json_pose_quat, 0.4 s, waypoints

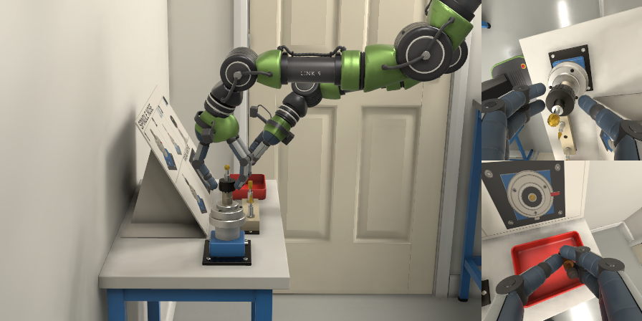R 527 -323 88, 52 -37 -77, -37 -91 19, 0, tips 0 -7 145, 12 7 146, -12 10 147. L 632 69 160, -16 7 -98, 89 -41 -18, 40, tips 0 29 145, 12 -28 147, -12 -28 146. Base. Camera 789 1486 626, -13 -95 -28, -99 13 0
{"right": {"position": [0.527, -0.323, 0.088], "rotation": [0.150, 0.929, -0.149, 0.305], "gripper": 0.000, "thumb": [0.000, -0.007, 0.145], "index": [0.012, 0.007, 0.146], "middle": [-0.012, 0.010, 0.147]}, "left": {"position": [0.632, 0.069, 0.160], "rotation": [0.074, -0.839, -0.537, 0.049], "gripper": 0.040, "thumb": [0.000, 0.029, 0.145], "index": [0.012, -0.028, 0.147], "middle": [-0.012, -0.028, 0.146]}, "base": [0.000, 0.000, 0.000]}

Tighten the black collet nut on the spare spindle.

{"right": {"position": [0.526, -0.323, 0.089], "rotation": [0.149, 0.929, -0.150, 0.304], "thumb": [0.000, -0.003, 0.144], "index": [0.012, 0.005, 0.146], "middle": [-0.012, 0.004, 0.145]}, "left": {"position": [0.632, 0.069, 0.161], "rotation": [0.073, -0.839, -0.537, 0.050], "gripper": 0.030, "thumb": [0.000, 0.020, 0.143], "index": [0.012, -0.020, 0.145], "middle": [-0.012, -0.021, 0.145]}}
